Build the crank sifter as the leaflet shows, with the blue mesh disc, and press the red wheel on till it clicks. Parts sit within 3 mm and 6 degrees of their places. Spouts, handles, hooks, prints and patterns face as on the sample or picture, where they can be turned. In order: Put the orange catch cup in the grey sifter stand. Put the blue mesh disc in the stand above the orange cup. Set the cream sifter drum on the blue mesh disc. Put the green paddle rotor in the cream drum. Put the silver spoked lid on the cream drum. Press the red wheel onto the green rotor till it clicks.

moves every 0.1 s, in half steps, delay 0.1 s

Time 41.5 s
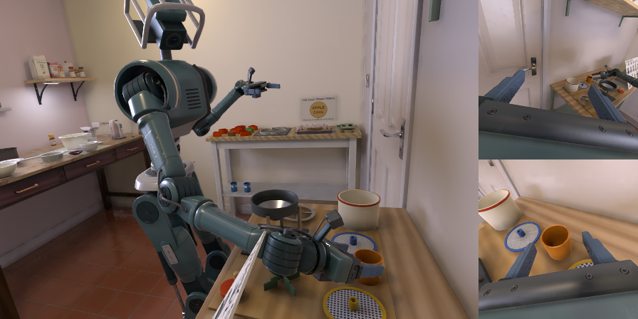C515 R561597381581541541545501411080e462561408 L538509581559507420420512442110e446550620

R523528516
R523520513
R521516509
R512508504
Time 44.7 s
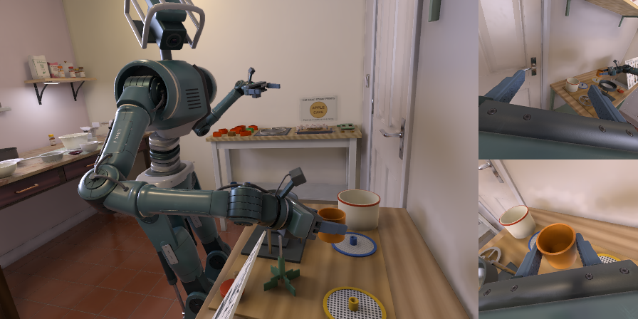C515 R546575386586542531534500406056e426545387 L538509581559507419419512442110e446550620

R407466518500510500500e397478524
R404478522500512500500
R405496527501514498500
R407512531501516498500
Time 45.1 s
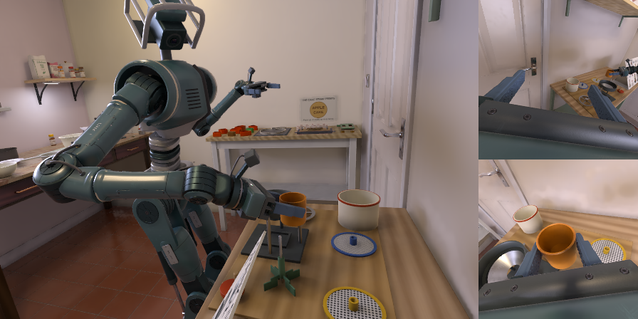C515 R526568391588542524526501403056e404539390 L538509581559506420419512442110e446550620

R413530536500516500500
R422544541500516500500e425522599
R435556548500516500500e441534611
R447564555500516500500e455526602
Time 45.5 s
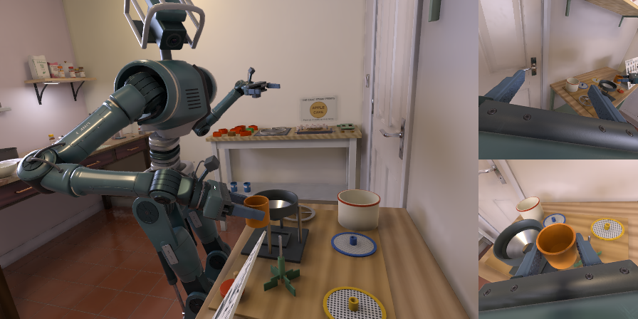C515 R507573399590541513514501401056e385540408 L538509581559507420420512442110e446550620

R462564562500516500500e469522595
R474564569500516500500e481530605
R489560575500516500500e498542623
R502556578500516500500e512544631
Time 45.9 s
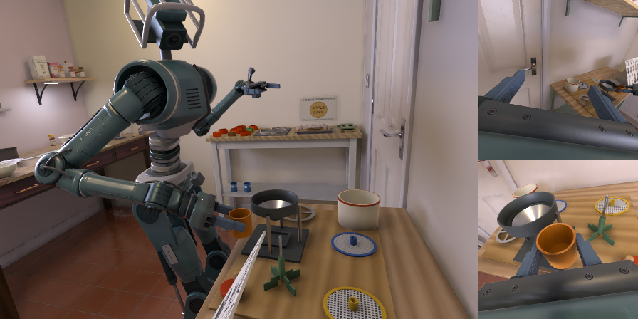C515 R498587413591541502502501400056e378546430 L538509581559507420420512442110e446550620

R514550577500516500500e527538628
R521542567500514500500e534530613
R527528544502510501500e535524581
R524516521502506501500e528518545
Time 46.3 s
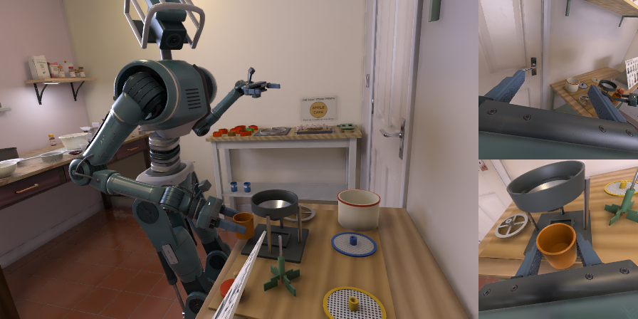C515 R500598429591541490490500401056e382554458 L538509581559507420420512442110e446550620

R512506507e515510517
R503502502e503504502
hold
hold
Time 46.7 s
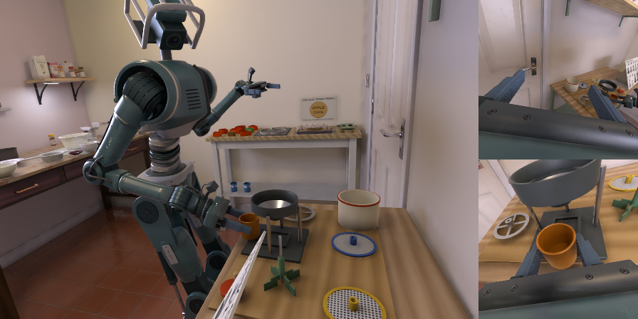C515 R503600432590541488487501401056e386557464 L538509581559507420419512442110e446551620

R516502492e515512497
R534502486e531526493
R549502483499500502500e541536486
R553502481e544538479
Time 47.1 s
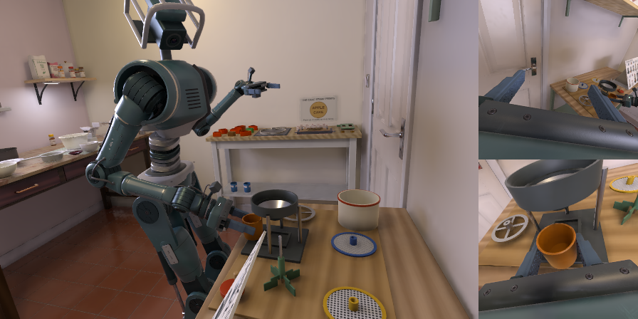C515 R507600431590541488487501401056e389560463 L538509581559507420420512442110e446550620

R554502479e548534481
R549502480e545530485
R537502486e535522487
R523504490
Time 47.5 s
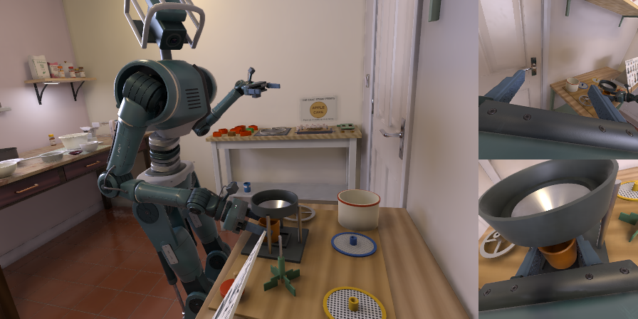C515 R518601426590542488487500401056e400567459 L538509581559507420420512442110e446550620

R511502496
hold
hold
R500500500500500500517
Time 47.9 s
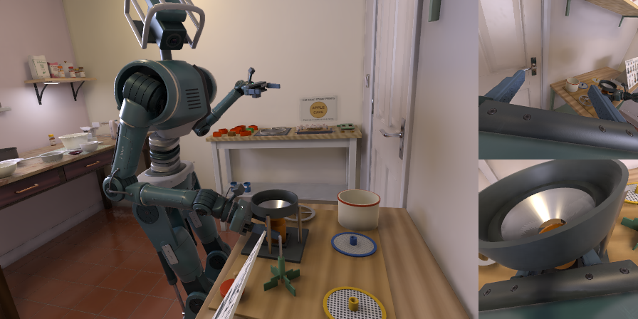C515 R521602425590542488487500401056e403569458 L538509581559507420420512442110e446551620

hold
hold
hold
hold
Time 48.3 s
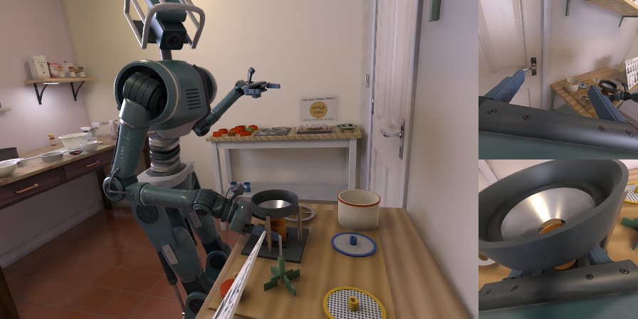C515 R521602425590542488487500401073e403569458 L538509581559507420420512442110e446551620

hold
R480498502
R458496505
R433494508
R418490507
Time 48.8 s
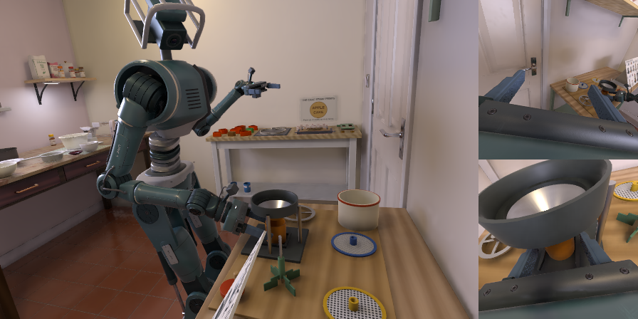C515 R515601426590542488487500401073e398567457 L538509581559507420419512442110e446551620

R420476485501500506500
R432462457501500511500
R451452433502498517500e463468450
R466446423502498520500e481480434
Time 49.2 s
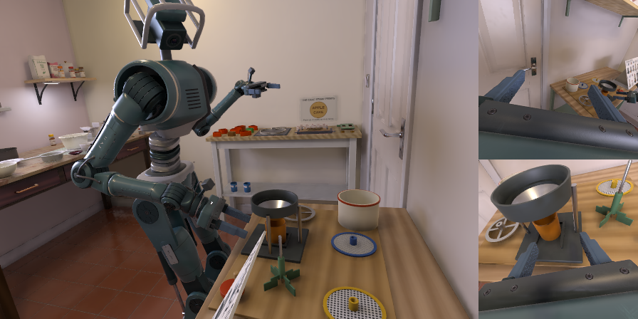C515 R499595420587547488487500401073e383556453 L538509581559506420419512442110e446551620

R481440417503498522500
R495438419502498527469
R516440428503498532500
R537444440503498535500
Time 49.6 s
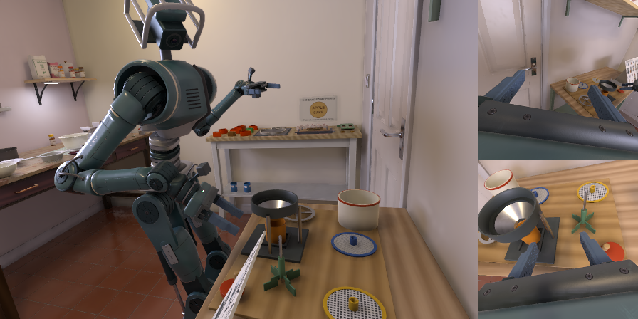C515 R496581403577563491489500401068e382554436 L538509581559506420419512442110e446550620

R560452456504498537500e608504343
R576460471504498537500
R587468487503498535500
R594478500503496532500e649448381
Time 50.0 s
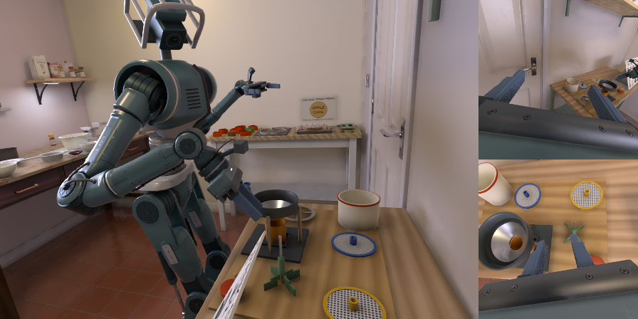C515 R510571394558581494490500400042e405555404 L538509581559507420420512442110e446550620

R596494507502498527500
R594510513501500521500
R594526526502498514500
R595538534501498508500
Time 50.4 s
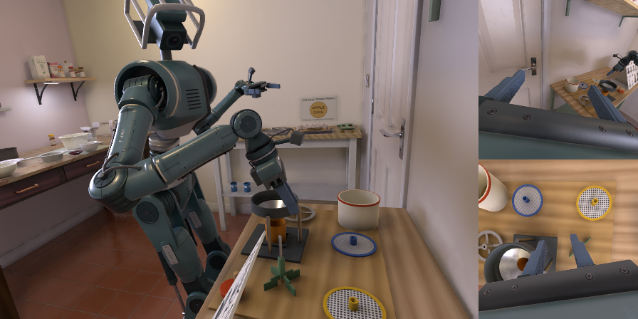C515 R531571395541591495491499400042e435546386 L538509581559507420420512442110e446551620

R591550543
R585558547
R583564550501498496500
R580566550501498493500
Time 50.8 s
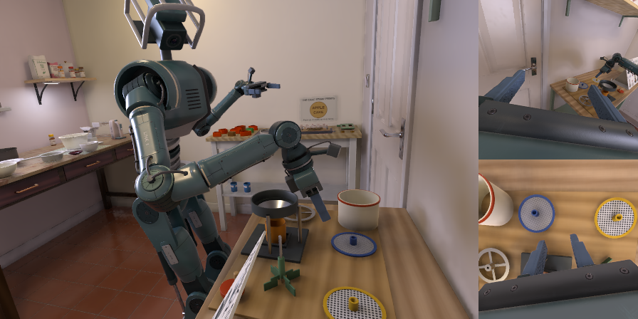C515 R549582403538592496491499400042e456551393 L538509581559507420420512442110e446551620

R577564550501498493500
R571560548499498494500
R556548539499498494500
R539534528
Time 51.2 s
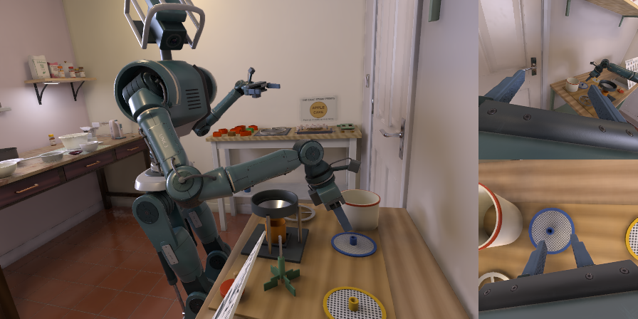C515 R565595412540591495491499400042e468555403 L538509581559507420420512442110e446551620

R521518519
hold
R502502504501500498500
hold
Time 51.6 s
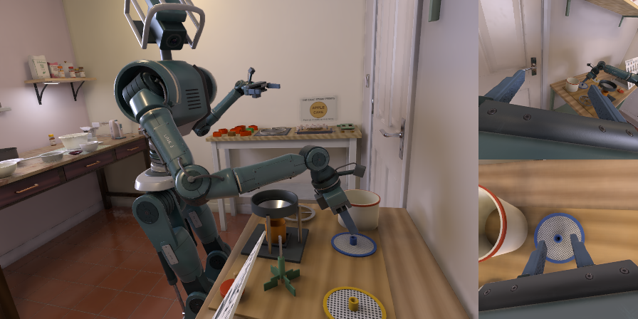C515 R568598415542591495491499400042e472556407 L538509581559507420420512442110e446551620

hold
R502512501
R504524501
R506534499
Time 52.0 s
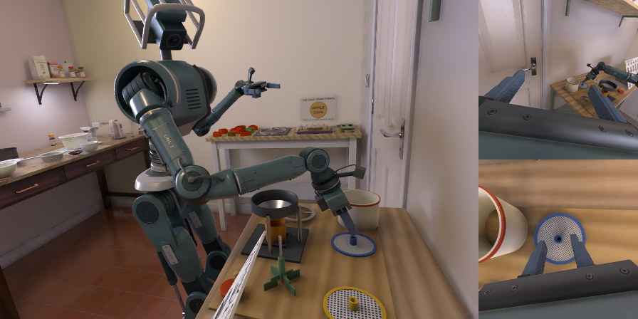C515 R569600415542591496491499400042e472556408 L538509581559507420420512442110e446551620

R508536499
R507534501
R504526501
R503514500
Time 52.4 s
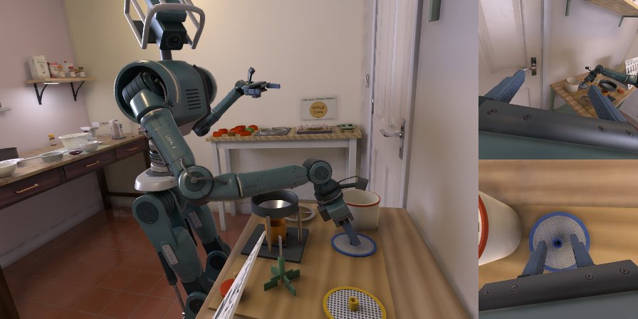C515 R570608415542591496491499400042e473557410 L538509581559507420420512442110e446551620

hold
R500500500
R500500500500500500460
R500500500500500500460
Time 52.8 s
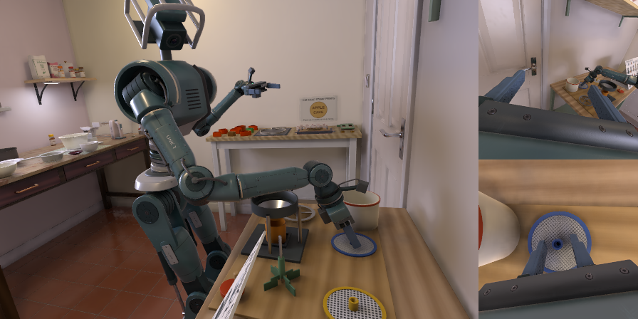C515 R570609415542591496491499400041e473557410 L538509581559507420420512442110e446551620

R500500500500500500464
hold
hold
hold
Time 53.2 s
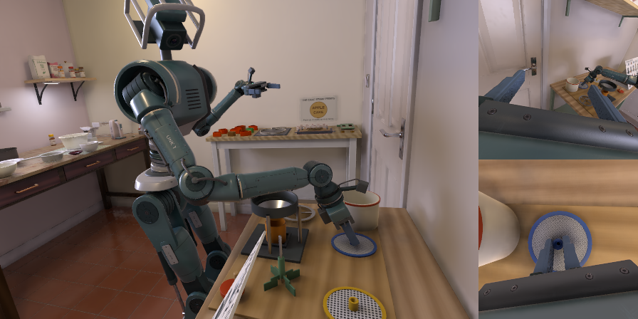C515 R570609415542591496491499400016e473557410 L538509581559507420420512442110e446551620

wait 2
R500480500
R497456500500502500500
R486428502500508500500
R472410506500512500500
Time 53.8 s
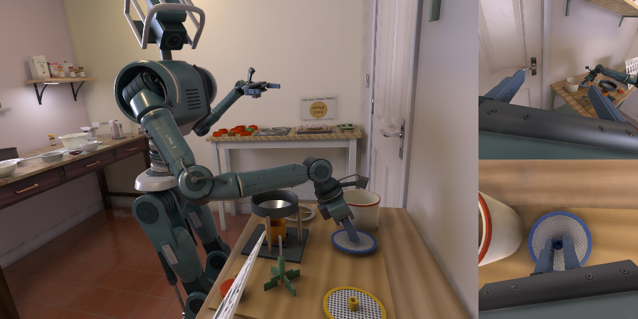C515 R570604415542591496491499400016e473557409 L538509581559507420419512442110e446551620

R462400506500516500500
R454400507500518500500e488482470
R445406508500520500500e487476465
R435414512502520501500e484466452
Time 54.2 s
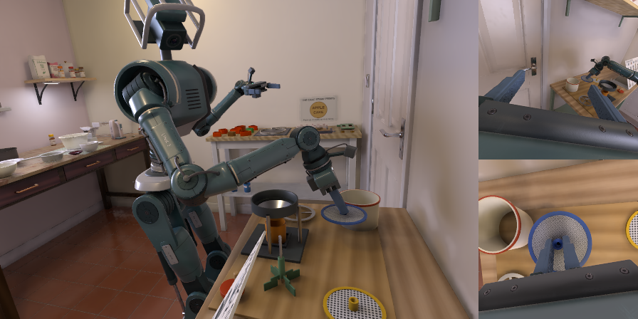C515 R563584416542590490480499402016e470554404 L538509581559507420419512442110e446551620

R420430514502520501500e474456442
R406448516502518501500e464450439
R397472518500518503500e452458445
R393492520500520503500e448468456
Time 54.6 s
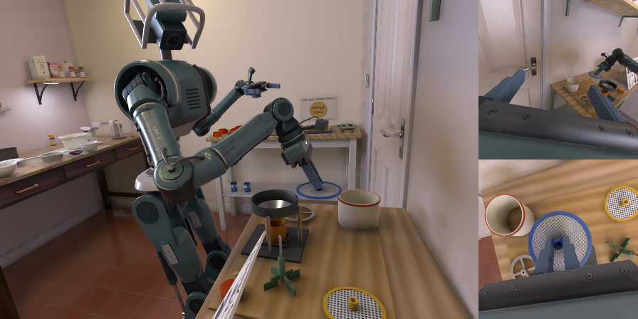C515 R546568419541590484465499406016e464545392 L538509581559507420419512442110e446550620

R397506521502518501500e450470463
R407514518502516501500e452474470
R436522513500514503500e468488483
R467524507500510503500
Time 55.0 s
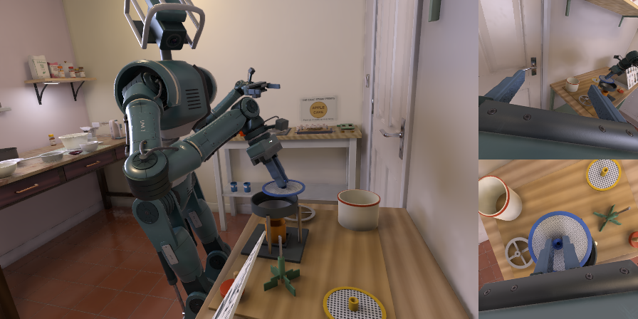C515 R525567423538590479453499412016e453539384 L538509581559507420419512442110e446551620

R488518503
hold
hold
hold
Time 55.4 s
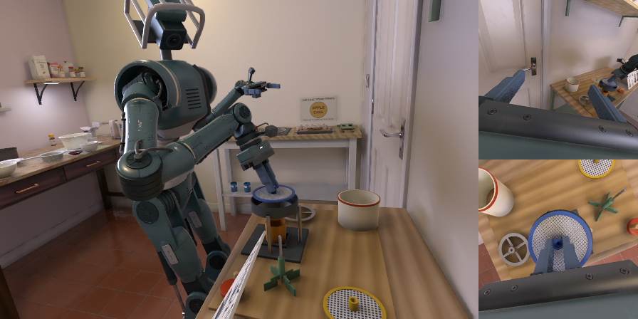C515 R520571424536590477449499414016e451539383 L538509581559507420420512442110e446550620

R500508500
R500518500500502500500
R500522500
R502522501
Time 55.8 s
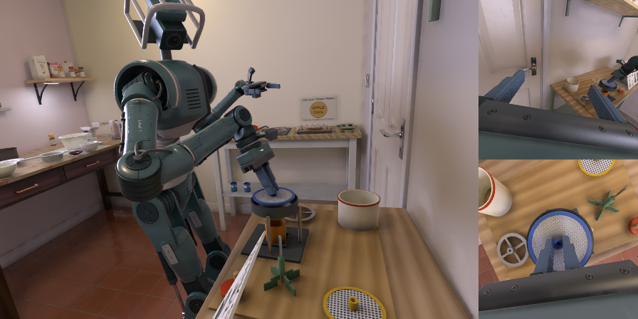C515 R520573424536590477449499414016e450539383 L538509581559507420420512442110e446550620

R500522500
R500520500
R500518500
R500518500
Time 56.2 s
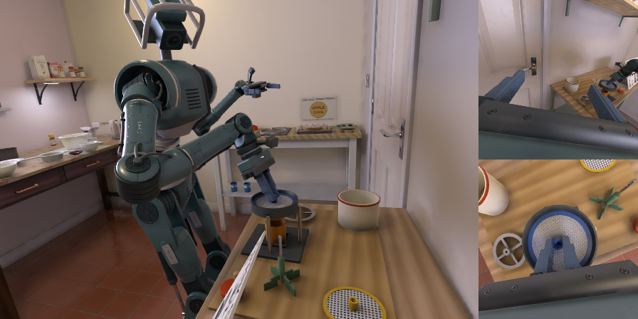C515 R520578424536590477449499414016e449541384 L538509581559507420420512442110e446550620

hold
R500504500
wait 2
R500502500500500500520
hold
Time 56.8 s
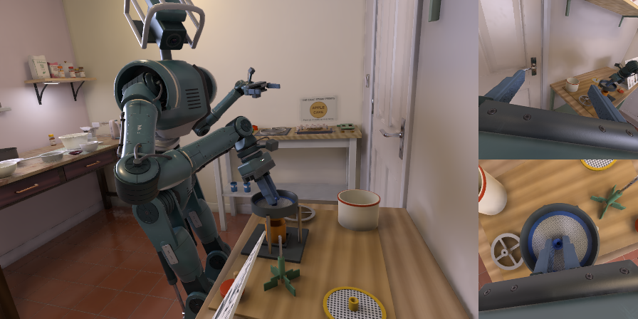C515 R520579424536590477449499414016e448541384 L538509581559507420420512442110e446550620

hold
hold
hold
hold
R497480500
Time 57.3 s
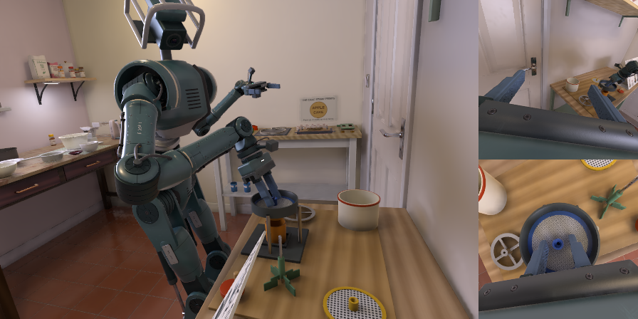C515 R520580424536590477449499414036e448541384 L538509581559507420420512442110e446550620

R498462503
R508454506501498498500
R527458508501494498500
R558480507501490498500
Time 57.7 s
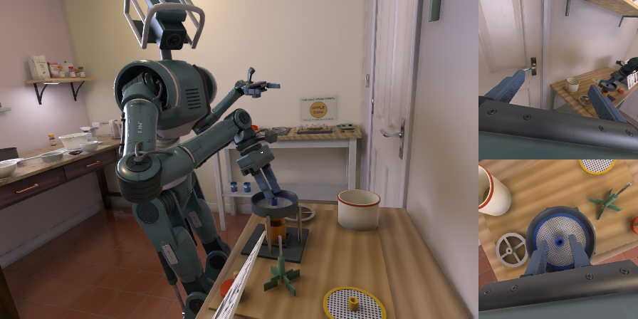C515 R521573425537590477449499414036e450540384 L538509581559507420420512442110e446550620

R588506508504486498500
R602520509505482497500
R608522508505480494497
R609522510505480494500
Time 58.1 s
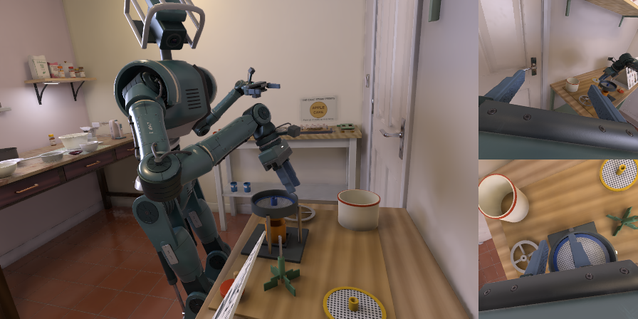C515 R537573426540590484458502409036e460543388 L538509581559507420420512442110e446550620

R610522512504482495500
R610524512504482495500
R608524511507480495500
R605522509507480495500
